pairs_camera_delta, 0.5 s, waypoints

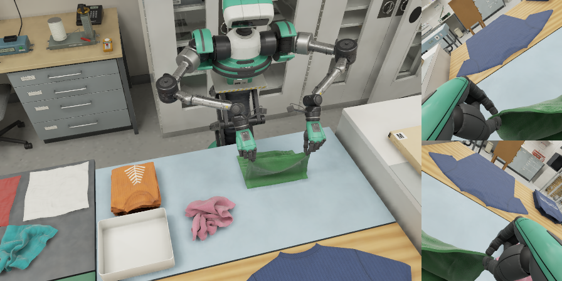R 174 76 1466, 15 74 65, 18 63 -76, 0, tips 16 38 123, 16 55 124, 7 45 62, -10 43 56, -22 42 51. L 416 49 1492, -9 78 62, -19 -62 76, 0, tips 16 -37 124, 17 -54 124, 7 -45 63, -10 -43 56, -22 -42 51. Base. Camera 2077, -1 -70 -71

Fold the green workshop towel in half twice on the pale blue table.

R: position x=+6 y=+13 z=-32 rotation rx=-0.1 ry=+0.1 rz=+0.1 grip=+1 thumb thumb_x=+2 thumb_y=+17 thumb_z=-7 index index_x=+3 index_y=-16 index_z=-7 middle middle_x=+0 middle_y=+0 middle_z=+0 ring ring_x=+0 ring_y=+0 ring_z=+0 little little_x=+0 little_y=+0 little_z=+0 | L: position x=+6 y=+14 z=-31 rotation rx=-0.6 ry=+0.1 rz=+0.0 thumb thumb_x=+2 thumb_y=-20 thumb_z=-8 index index_x=+3 index_y=+17 index_z=-7 middle middle_x=+0 middle_y=+0 middle_z=+1 ring ring_x=+0 ring_y=+0 ring_z=+0 little little_x=+0 little_y=+0 little_z=+0 | base forward=+0 left=+0 turn_left=+0.0
